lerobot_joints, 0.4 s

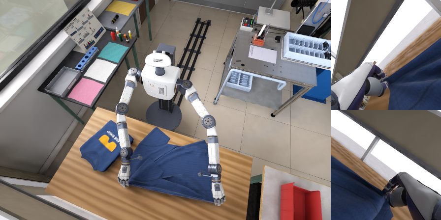R joints 88 -2 -110 31 43 -17 71, 870 25 39, 53 18 -83, 81 18 56, 0, tips 8 53 118, 18 57 125, 3 63 127, -12 54 122, -28 55 109. L joints 89 47 -114 33 65 -7 37, 791 639 38, 48 32 -82, -81 -18 -55, 0, tips 15 -51 120, 18 -61 126, 4 -56 124, -12 -52 122, -28 -54 109. Torso joints 523. Base. Camera 886 319 1333, -45 -15 -88, -30 95 -1
{"right_j1.pos": 87.7, "right_j2.pos": -2.3, "right_j3.pos": -110.0, "right_j4.pos": 30.7, "right_j5.pos": 42.7, "right_j6.pos": -17.1, "right_j7.pos": 71.1, "right_grip.pos": 0, "right_thumb_x.pos": 8.1, "right_thumb_y.pos": 52.5, "right_thumb_z.pos": 118.4, "right_index_x.pos": 18.0, "right_index_y.pos": 56.5, "right_index_z.pos": 124.7, "right_middle_x.pos": 2.9, "right_middle_y.pos": 63.1, "right_middle_z.pos": 127.0, "right_ring_x.pos": -12.2, "right_ring_y.pos": 53.5, "right_ring_z.pos": 122.0, "right_little_x.pos": -27.9, "right_little_y.pos": 55.0, "right_little_z.pos": 109.5, "left_j1.pos": 89.0, "left_j2.pos": 47.4, "left_j3.pos": -114.2, "left_j4.pos": 32.7, "left_j5.pos": 64.9, "left_j6.pos": -7.0, "left_j7.pos": 37.2, "left_grip.pos": 0, "left_thumb_x.pos": 15.0, "left_thumb_y.pos": -51.3, "left_thumb_z.pos": 119.8, "left_index_x.pos": 18.1, "left_index_y.pos": -61.4, "left_index_z.pos": 126.4, "left_middle_x.pos": 3.6, "left_middle_y.pos": -56.4, "left_middle_z.pos": 124.3, "left_ring_x.pos": -12.1, "left_ring_y.pos": -51.9, "left_ring_z.pos": 121.7, "left_little_x.pos": -27.7, "left_little_y.pos": -54.1, "left_little_z.pos": 109.4, "t1.pos": 523.1, "forward.pos": 0.0, "left.pos": 0.0, "turn_left.pos": 0.0}

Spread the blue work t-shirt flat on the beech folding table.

{"right_j1.pos": 85.8, "right_j2.pos": -6.2, "right_j3.pos": -110.1, "right_j4.pos": 21.5, "right_j5.pos": 47.4, "right_j6.pos": -12.5, "right_j7.pos": 65.4, "right_grip.pos": 0, "right_thumb_x.pos": 19.6, "right_thumb_y.pos": 76.0, "right_thumb_z.pos": 104.4, "right_index_x.pos": 20.0, "right_index_y.pos": 36.9, "right_index_z.pos": 115.8, "right_middle_x.pos": 4.6, "right_middle_y.pos": 47.5, "right_middle_z.pos": 119.9, "right_ring_x.pos": -12.2, "right_ring_y.pos": 52.9, "right_ring_z.pos": 121.8, "right_little_x.pos": -27.9, "right_little_y.pos": 54.9, "right_little_z.pos": 109.5, "left_j1.pos": 88.0, "left_j2.pos": 42.7, "left_j3.pos": -118.8, "left_j4.pos": 24.9, "left_j5.pos": 84.6, "left_j6.pos": -4.1, "left_j7.pos": 22.8, "left_grip.pos": 0, "left_thumb_x.pos": 19.7, "left_thumb_y.pos": -75.2, "left_thumb_z.pos": 104.4, "left_index_x.pos": 20.0, "left_index_y.pos": -35.4, "left_index_z.pos": 115.0, "left_middle_x.pos": 4.6, "left_middle_y.pos": -47.4, "left_middle_z.pos": 119.9, "left_ring_x.pos": -12.1, "left_ring_y.pos": -51.9, "left_ring_z.pos": 121.7, "left_little_x.pos": -27.6, "left_little_y.pos": -54.0, "left_little_z.pos": 109.4, "t1.pos": 517.0, "forward.pos": -0.1, "left.pos": 0.0, "turn_left.pos": 0.0}
